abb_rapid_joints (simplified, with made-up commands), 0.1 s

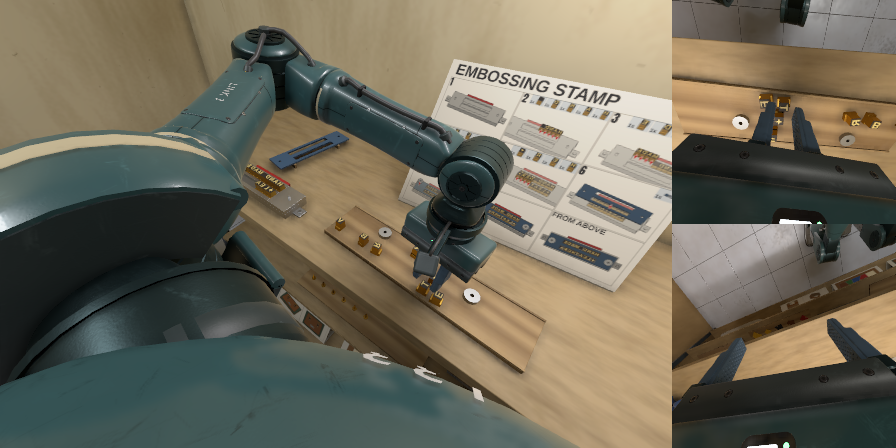R joints 40 112 -14 123 -60 103 -154, 260 -404 257, 0 0 -100, 0 100 0, 110. L joints 95 46 -101 125 88 -82 79, 356 150 53, 0 0 -100, 0 100 0, 24. Torso joints 334. Base. Head 49 47. Camera 81 60 442, 45 52 -73, 76 -65 0
T_ROB_R: MoveAbsJ [40.0,112.3,-13.8,123.3,-59.6,102.8,-153.7], v10, fine, tool0;
T_ROB_R: g_MoveTo 110.0;
T_ROB_L: MoveAbsJ [95.1,45.7,-101.5,125.1,88.3,-81.6,79.2], v10, fine, tool0;
T_ROB_L: g_MoveTo 23.9;
Set_torso [334.4];
Set_base [0.0,0.0,0.0];
Set_head [49.3,46.8];

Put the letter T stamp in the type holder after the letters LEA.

T_ROB_R: MoveAbsJ [40.0,112.3,-13.7,123.3,-59.6,102.9,-153.7], v10, fine, tool0;
T_ROB_L: MoveAbsJ [95.2,46.2,-101.6,125.4,88.4,-81.5,60.4], v20, fine, tool0;
Set_base [-0.1,0.1,0.0];
